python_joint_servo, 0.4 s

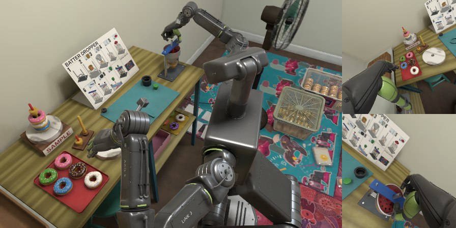R joints 77 87 -51 82 85 -81 5, 443 -578 1004, -5 5 -100, 98 -18 -5, 25, tips 16 19 106, 16 75 107, 6 44 73, -10 41 63, -22 40 57. L joints 125 66 -75 123 96 -101 58, 374 254 1115, 0 0 -100, -100 0 0, 96, tips 15 12 123, 21 -106 124, 4 -106 125, -13 -107 122, -28 -104 102. Torso joints 317. Base. Camera 51 626 1791, 22 -64 -74, -95 -30 -1
right.servo_j([1.352, 1.516, -0.897, 1.435, 1.480, -1.418, 0.088])
right.gripper.move(0.025)
right.move_thumb(0.016, 0.019, 0.106)
right.move_index(0.016, 0.075, 0.107)
right.move_middle(0.006, 0.044, 0.073)
right.move_ring(-0.010, 0.041, 0.063)
right.move_little(-0.022, 0.040, 0.057)
left.servo_j([2.178, 1.153, -1.316, 2.151, 1.674, -1.761, 1.006])
left.gripper.move(0.096)
left.move_thumb(0.015, 0.012, 0.123)
left.move_index(0.021, -0.106, 0.124)
left.move_middle(0.004, -0.106, 0.125)
left.move_ring(-0.013, -0.107, 0.122)
left.move_little(-0.028, -0.104, 0.102)
torso.move(0.317)
base.move(0.000, 0.000, 0.000)

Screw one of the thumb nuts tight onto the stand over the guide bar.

right.servo_j([1.391, 1.496, -0.888, 1.417, 1.463, -1.463, 0.083])
right.move_middle(0.006, 0.044, 0.074)
right.move_ring(-0.010, 0.040, 0.066)
right.move_little(-0.022, 0.040, 0.059)
left.servo_j([2.175, 1.157, -1.317, 2.157, 1.671, -1.757, 1.008])
torso.move(0.319)
